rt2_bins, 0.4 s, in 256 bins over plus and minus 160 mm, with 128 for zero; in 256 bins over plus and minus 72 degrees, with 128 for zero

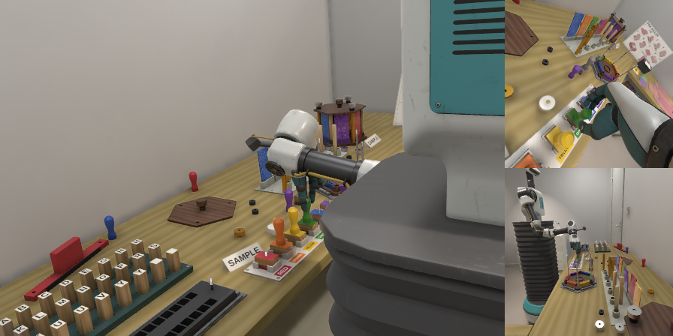R 460 -407 84, -1 0 -100, 32 -95 0, 32, tips 15 23 124, 24 70 125, 6 70 125, -10 41 64, -22 40 57. Base. Camera -100 547 546, 56 -76 -32, -82 -56 -10

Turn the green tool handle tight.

0 128 128 129 128 128 212 170 128 128 128 128 128 128 128 128 128 128 128 129 129 128 129 128 128 128
